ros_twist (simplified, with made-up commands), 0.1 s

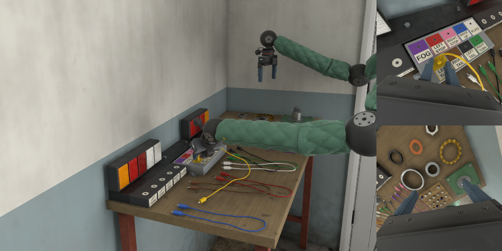R 888 5 255, 0 0 -100, 0 -100 0, 110. L 699 705 63, 66 -24 -71, -33 -95 1, 28. Camera -273 1626 604, 71 -64 -30, -67 -74 -3

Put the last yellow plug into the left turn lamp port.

right_twist: {linear: {x: -0.007, y: -0.004, z: 0.006}, angular: {x: 0.00, y: 0.00, z: 0.00}}
right_gripper: {position: 0.110}
left_twist: {linear: {x: -0.098, y: 0.028, z: 0.233}, angular: {x: 0.18, y: 0.07, z: -0.09}}
left_gripper: {position: 0.028}
